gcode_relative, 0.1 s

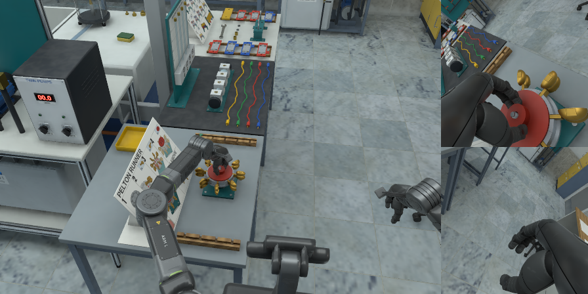R 439 -322 256, 0 0 -100, 100 0 0, 43, tips 15 18 125, 23 75 126, 7 76 126, -10 40 66, -21 39 59. L 703 253 102, 1 -1 -100, -94 34 -1, 29, tips 15 -23 124, 24 -67 126, 7 -68 126, -10 -43 56, -22 -42 51. Base. Camera -397 53 1210, 74 13 -66, 16 -99 -2

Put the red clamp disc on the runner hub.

T1 G91 G1 X0.0 Y0.0 Z0.0 A0.0 B0.0 C0.0 S43.1
T2 G91 G1 X0.5 Y0.1 Z3.2 A0.0 B0.0 C0.0 S30.9
